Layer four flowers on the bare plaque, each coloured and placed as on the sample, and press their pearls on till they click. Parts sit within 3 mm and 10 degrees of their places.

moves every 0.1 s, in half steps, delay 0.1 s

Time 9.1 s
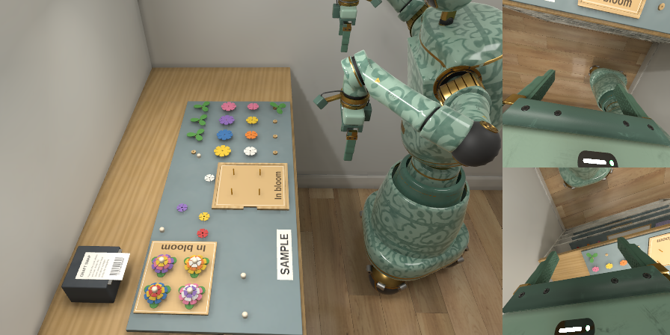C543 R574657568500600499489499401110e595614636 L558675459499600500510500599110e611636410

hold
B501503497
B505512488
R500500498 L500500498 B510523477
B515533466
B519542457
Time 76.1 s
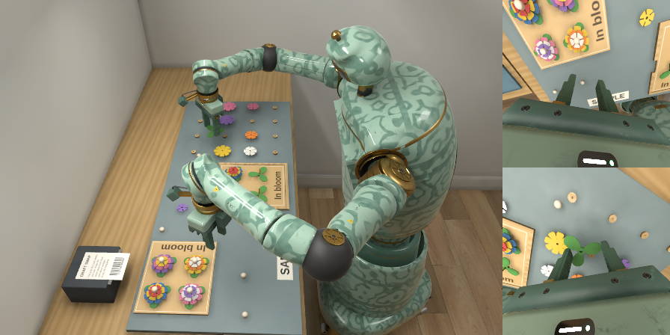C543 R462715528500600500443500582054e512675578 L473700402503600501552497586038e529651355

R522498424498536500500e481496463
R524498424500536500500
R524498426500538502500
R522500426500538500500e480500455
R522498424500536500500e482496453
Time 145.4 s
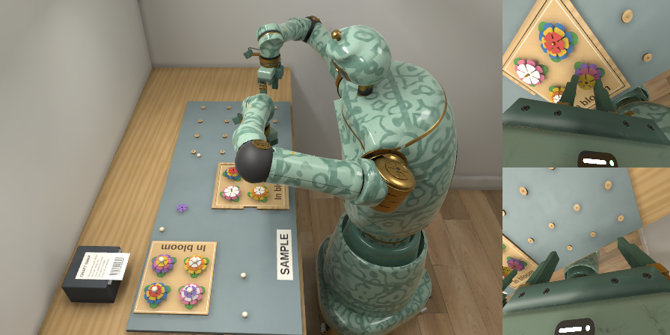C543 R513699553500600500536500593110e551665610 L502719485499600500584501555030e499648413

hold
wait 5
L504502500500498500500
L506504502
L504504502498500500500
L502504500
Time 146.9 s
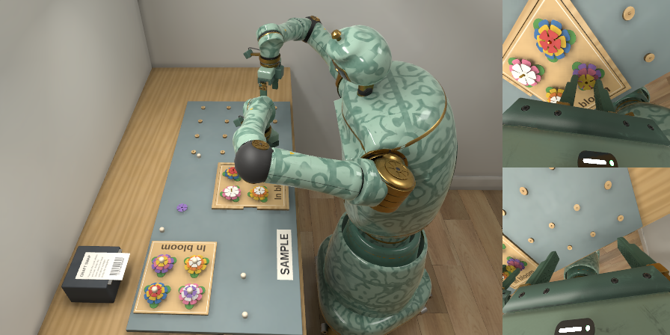C543 R513699553500600500536500593110e551665610 L502721485500600499583501555030e499650414

L500508500
hold
L502500500
hold
hold
L502500500500500500510
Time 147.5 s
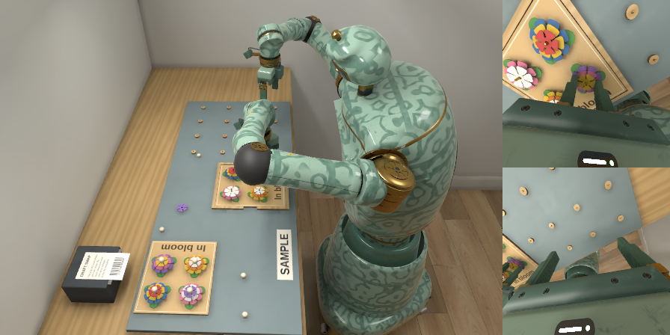C543 R513699553500600500536500593110e551665610 L502724486499600499583501555030e499651415

L502500500500500500508
hold
hold
L500494500
L500476500
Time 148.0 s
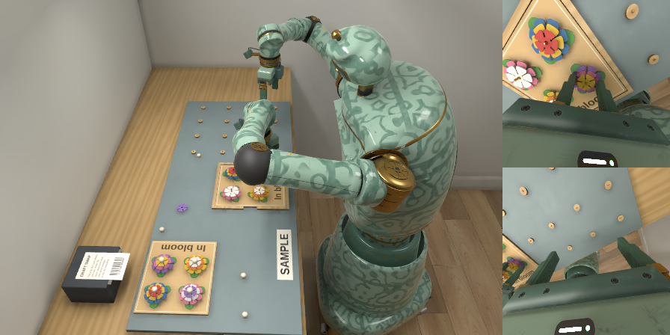C543 R513699553500600500536500593110e551665610 L503724486499600499583501555038e499651415

L494460494
L464460479500498500500
L433470463500498500503
L416482454500498500500
L416492452
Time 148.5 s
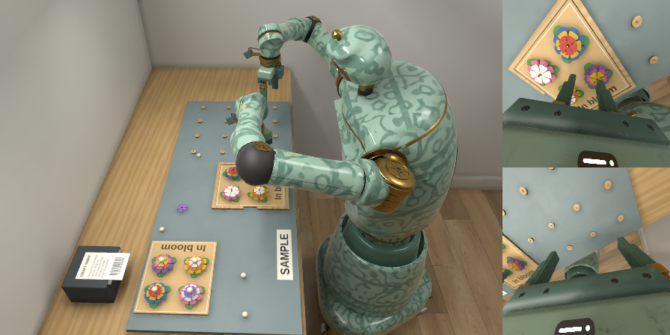C543 R513699553500600500536500593110e551665610 L495716481499600499583501556040e500648410

L416498452500498500500
L414500451
L414500451500498500500
L414500453
L414500455500498502500
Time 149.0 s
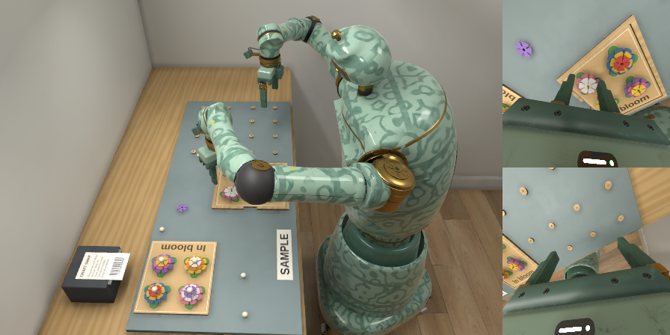C543 R513699553500600500536500593110e551665610 L474715470500600500582500557041e500653401

L416502452
L420508454500498502500
L429516461
L446524470498498502500
L460526479498498502500
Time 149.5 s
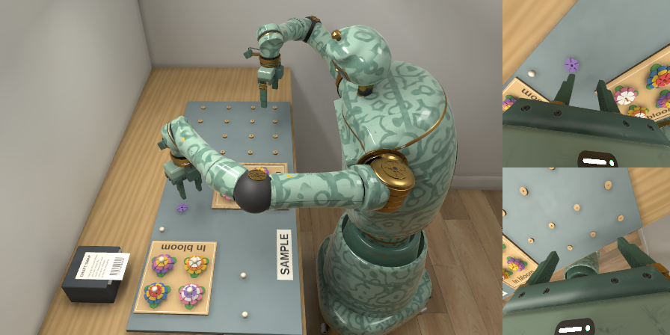C543 R513699553500600500536500593110e551665610 L450717456501600500581499559041e498659401

L475520488500498502500
L488512495
L496506498
hold
hold
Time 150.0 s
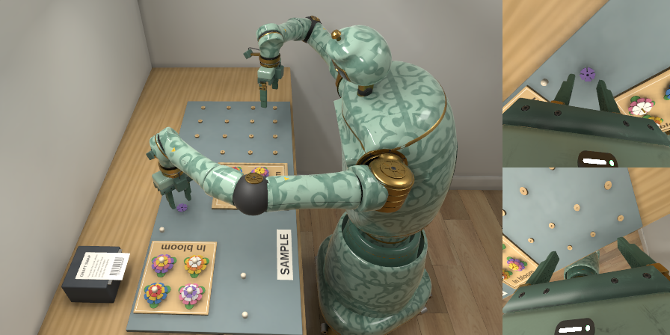C543 R513699553500600500536500593110e551665610 L443722453500600500580499559041e497663404

hold
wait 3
L500508502
L500516504
L502518506500498500500
L502514504
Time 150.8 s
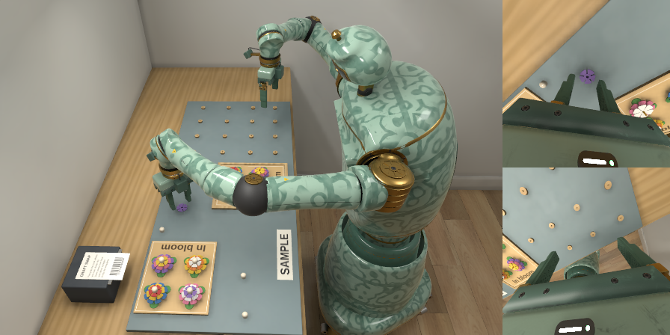C543 R513699553500600500536500593110e551665610 L443724453500600500580500560041e497665404

L502516502
L502516500
L502514500
L500506500
L500502500
